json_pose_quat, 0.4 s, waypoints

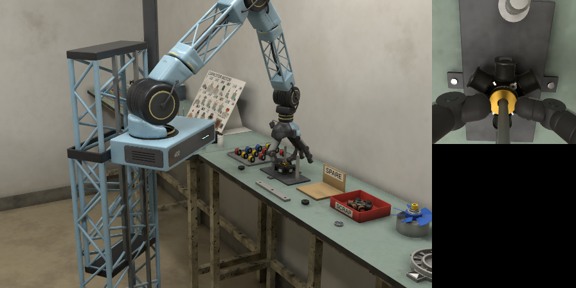R 335 556 57, 1 1 -100, 62 79 1, 23, tips 0 -25 158, 30 105 171, 0 21 161, -30 105 171. Base. Camera 969 -1486 793, -40 87 -30, 91 42 -1
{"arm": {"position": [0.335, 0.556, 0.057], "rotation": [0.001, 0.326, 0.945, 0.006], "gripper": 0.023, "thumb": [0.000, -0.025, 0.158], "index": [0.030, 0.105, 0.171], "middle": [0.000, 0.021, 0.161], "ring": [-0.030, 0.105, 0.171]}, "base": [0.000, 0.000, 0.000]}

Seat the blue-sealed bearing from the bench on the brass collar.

{"arm": {"gripper": 0.031, "thumb": [0.000, -0.028, 0.158], "index": [0.030, 0.119, 0.162], "middle": [0.000, 0.026, 0.161], "ring": [-0.030, 0.118, 0.162]}}
